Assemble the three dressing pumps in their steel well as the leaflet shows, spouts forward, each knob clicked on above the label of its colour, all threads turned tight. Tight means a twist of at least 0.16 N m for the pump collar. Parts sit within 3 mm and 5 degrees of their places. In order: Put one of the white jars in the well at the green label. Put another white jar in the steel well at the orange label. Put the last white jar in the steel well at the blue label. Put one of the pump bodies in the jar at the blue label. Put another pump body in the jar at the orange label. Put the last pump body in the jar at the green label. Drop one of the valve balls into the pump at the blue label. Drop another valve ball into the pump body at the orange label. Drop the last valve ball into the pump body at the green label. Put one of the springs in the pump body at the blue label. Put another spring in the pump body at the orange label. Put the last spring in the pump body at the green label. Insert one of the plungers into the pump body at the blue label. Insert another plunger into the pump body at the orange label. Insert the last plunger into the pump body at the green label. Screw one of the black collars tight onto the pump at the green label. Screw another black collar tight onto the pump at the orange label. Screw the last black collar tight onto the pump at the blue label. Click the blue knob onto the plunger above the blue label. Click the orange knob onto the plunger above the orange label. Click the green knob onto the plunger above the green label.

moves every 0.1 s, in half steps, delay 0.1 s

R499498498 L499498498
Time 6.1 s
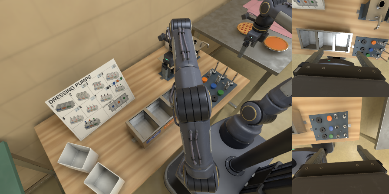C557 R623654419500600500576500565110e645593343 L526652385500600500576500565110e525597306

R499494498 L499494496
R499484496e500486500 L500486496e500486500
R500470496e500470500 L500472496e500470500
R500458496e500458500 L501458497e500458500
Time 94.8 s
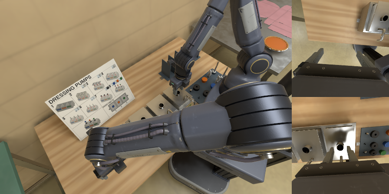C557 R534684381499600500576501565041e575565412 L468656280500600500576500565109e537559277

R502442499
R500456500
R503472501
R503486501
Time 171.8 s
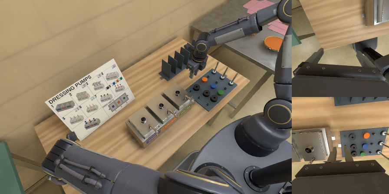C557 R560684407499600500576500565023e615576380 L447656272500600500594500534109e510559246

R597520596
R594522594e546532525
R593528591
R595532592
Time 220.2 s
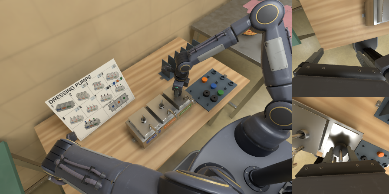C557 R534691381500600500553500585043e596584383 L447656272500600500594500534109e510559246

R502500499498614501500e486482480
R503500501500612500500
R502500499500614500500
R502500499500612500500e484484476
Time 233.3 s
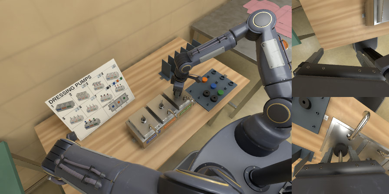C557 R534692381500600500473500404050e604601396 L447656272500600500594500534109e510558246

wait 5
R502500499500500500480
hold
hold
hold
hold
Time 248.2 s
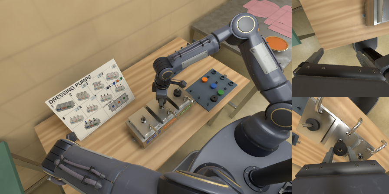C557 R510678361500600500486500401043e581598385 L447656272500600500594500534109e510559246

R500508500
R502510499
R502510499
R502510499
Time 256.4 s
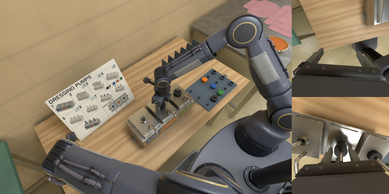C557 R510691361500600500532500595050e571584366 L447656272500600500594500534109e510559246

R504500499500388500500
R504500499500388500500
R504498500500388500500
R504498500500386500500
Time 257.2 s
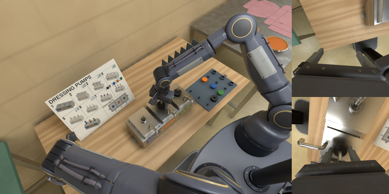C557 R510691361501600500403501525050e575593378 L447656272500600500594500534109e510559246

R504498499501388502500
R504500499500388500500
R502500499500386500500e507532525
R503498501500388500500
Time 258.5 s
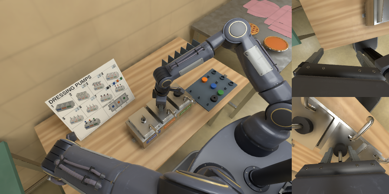C557 R510691361500600500486500401050e578602386 L447656272500600500594500534109e510559246

hold
hold
hold
hold
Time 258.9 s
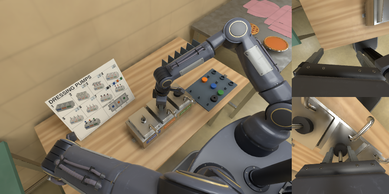C557 R510691361500600500486500401043e578602386 L447656272500600500594500534109e510559246

R502498499500514500500
R502498499500542500500
R502498499500570500500e497490493
R502498499500594500500
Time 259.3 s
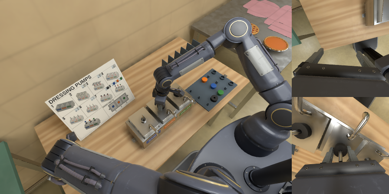C557 R510691361500600500460500408043e578601385 L447656272500600500594500534109e510559246

R502498499500610500500
R503498501500612500500
R504498500500614500500
R504498500500614500500e493480481
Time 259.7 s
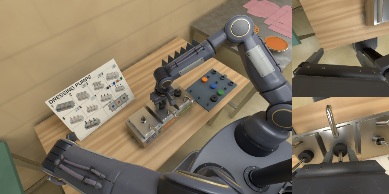C557 R510691361500600500406500465043e577595381 L447656272500600500594500534109e510559246

R504498499499616498500
R504498499499614498500
R504498499500614500500
R504498499500614500500
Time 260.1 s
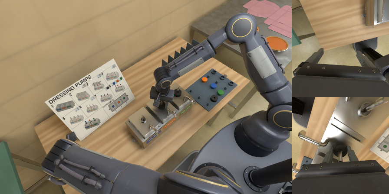C557 R510691361500600500407500536043e575592377 L447656272500600500594500534109e510559246

R504498500499612498500
R504498500499614498500e489484476
R504498500500614500500
R504498499500612500500
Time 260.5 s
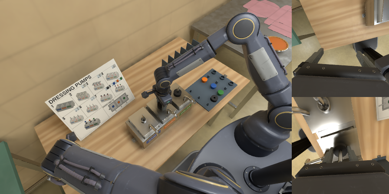C557 R510692361500600500473500596043e573586370 L447656272500600500594500534109e510559246

R504498499499612498500
R502498499498614501500
R502498499498612501500
R502500499500614500500
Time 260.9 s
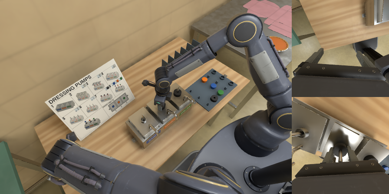C557 R510692361500600500552500586043e570582363 L447656272500600500594500534109e510559246

R502500499500614500500
R502498499498610501500e489490472
R502498499500596500500
R502498499500566500500
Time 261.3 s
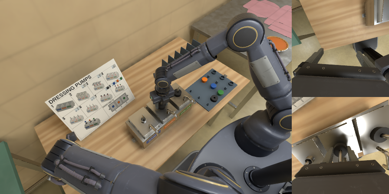C557 R510692361500600500595500532043e568580357 L447656272500600500594500534109e510559246

R502498499501546502500
R502498499501538502500
R502498499500538500500
R502498499500538500500
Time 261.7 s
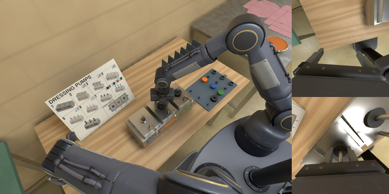C557 R510692361500600500600500494043e566579352 L447656272500600500594500534109e510559246

R502498499501554502500
R503498501501582502500
R503500501500604500500
R503500501500612500500e486498463
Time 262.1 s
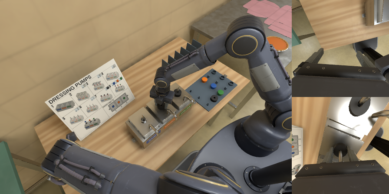C557 R510692361500600500582500442043e564578346 L447656272500600500594500534109e510559246

R502500499500614500500
R502500499500616500500
R502498499500602500500
R503498501500586500500
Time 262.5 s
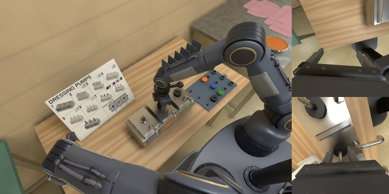C557 R510692361500600500515500401043e561578338 L447656272500600500594500534109e510559246

R503498501500558500510
R503498501500526500507
hold
hold
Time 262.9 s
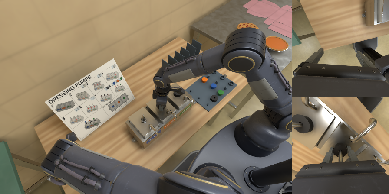C557 R510692361500600500489500401043e560578335 L447656272500600500594500534109e510559246

hold
hold
R504500499500484500500
R504500499500458500500
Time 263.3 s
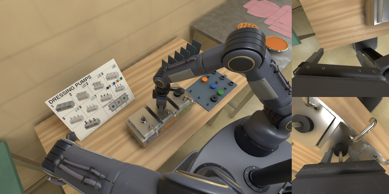C557 R510692361500600500493500400050e560578335 L447656272500600500594500534109e510559246

R502498499500430500500e511498534
R502498499501406502500
R503498501501392502500
R504500499500388500500
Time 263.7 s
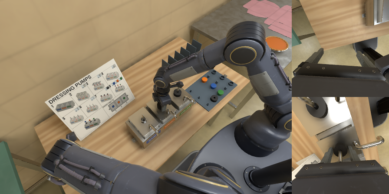C557 R510692361500600500553500415050e563577343 L447656272500600500594500534109e510559246

R502498499500388500500
R502498499500386500500
R503498501500386500500
R504500500500388500500
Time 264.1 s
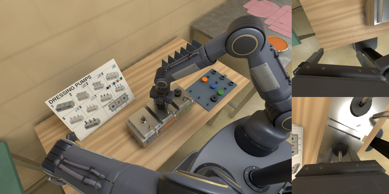C557 R510692361500600500598500481050e566578351 L447656272500600500594500534109e510559246

R503498501500388500500
R502498499500386500500e515516546
R502498499500390500500
R504500499500388500500
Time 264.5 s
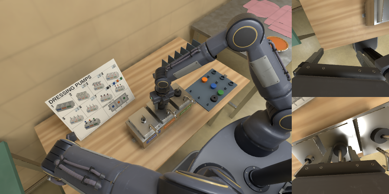C557 R510692361500600500581500559050e569581360 L447656272500600500594500534109e510559246

R504498499500386500500
R504500499500388500500
R503500501498386501500
R503500501500388500500
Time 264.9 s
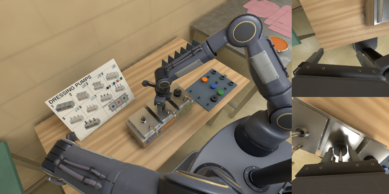C557 R510692361500600500512500599050e572584367 L447656272500600500594500534109e510559246

R503498501500386500500
R504498499500386500500
R502498499500388500500
R502500499500388500500e510528532
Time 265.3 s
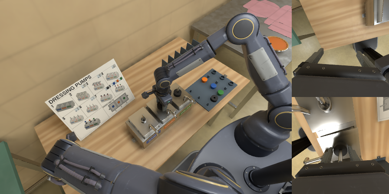C557 R510692361501600500435500576050e574589373 L447656272500600500594500534109e510559246

R502500499500388500500
R504500500500386500500
R502498499501388502500
R504498499500386500500
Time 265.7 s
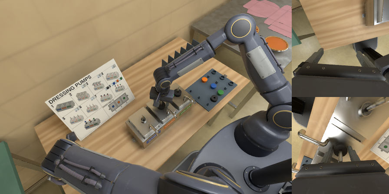C557 R510692361500600501400500504050e576594379 L447656272500600500594500534109e511559246

R502498499500388500500
R503500501500388500500
R503500501498386501500e507530525
R504500499500386500500
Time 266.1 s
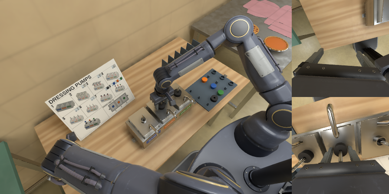C557 R510692361500600500428500430050e577599383 L447656272500600500594500534109e511559246

R503498501501396502500
R502498499500416500500
R502498499500442500500
R502500499500472500500
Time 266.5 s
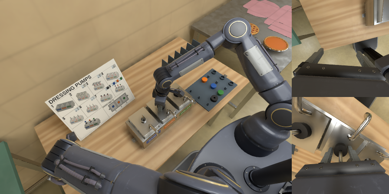C557 R510692361500600501483501401050e578602386 L447656272500600500594500534109e510559246

hold
hold
hold
R502498499500500500480
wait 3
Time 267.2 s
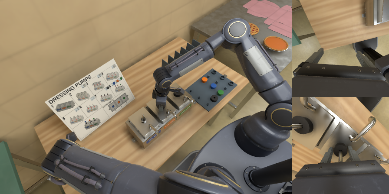C557 R510692361500600500486501401049e578603386 L447656272500600500594500534109e510559246

hold
hold
R504498499498514501500e503504503
R504498499499540503500
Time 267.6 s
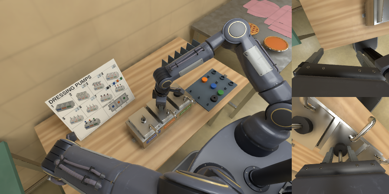C557 R510692361500600500485500401043e578603386 L447656272500600500594500534109e510559246

R504498499500568500500
R502498499500592500500
R502498499500606500500e496482489
R503498501500608500500
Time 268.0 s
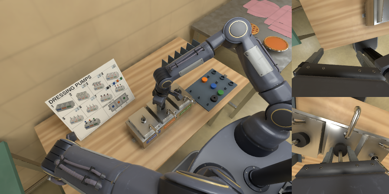C557 R510692361500600500437500423043e577599384 L447656272500600500594500534109e511559246

R503498501500610500500
R504498500500610500500
R504498500500608500500
R504498500500610500500
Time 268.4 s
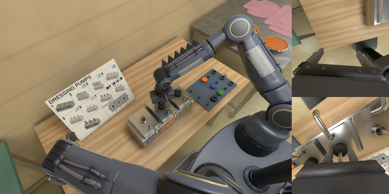C557 R510692361500600500400500490043e576594379 L447656272500600500594500534109e510559246

R503498501500610500500
R503498501500610500500e492482479
R504498500500608500500
R504498500500610500500
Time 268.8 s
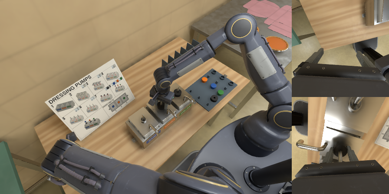C557 R510692361500600500424500564043e574590375 L447656272500600500594500534109e510559246

R504498500500610500500
R504500500500612500500
R504500499500608500500
R504498499500610500500e489486472
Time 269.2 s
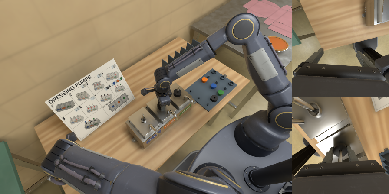C557 R510692361500600500492500600043e572585368 L447656272500600500594500534109e510558246

R504498499499610498500
R504498499499608498500
R504498499500610500500
R502498499500608500500
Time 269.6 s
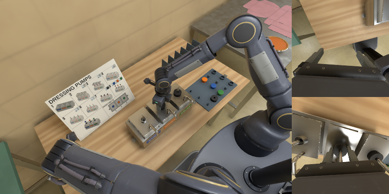C557 R510692361500600500566500575043e570582361 L447656272500600500594500534109e511559246

R502500499500610500500
R502498499500608500500
R502500499500608500500
R502500499500610500500
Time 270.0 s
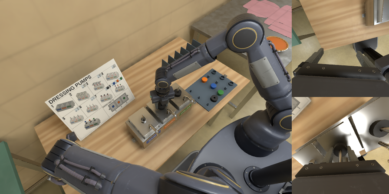C557 R510693361500600500600500506043e566579353 L447656272500600500594500534109e510559246

R503500501500610500500e487494466
R503500501500608500500
R503500501500610500500
R502500499500610500500
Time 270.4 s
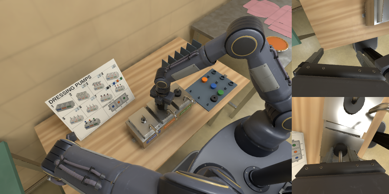C557 R510693361500600500574500433043e563578345 L447656272500600500594500534109e510559246

R502500499500600500500
R502498499500582500500
R502498499500566500500
R503498501500550500500
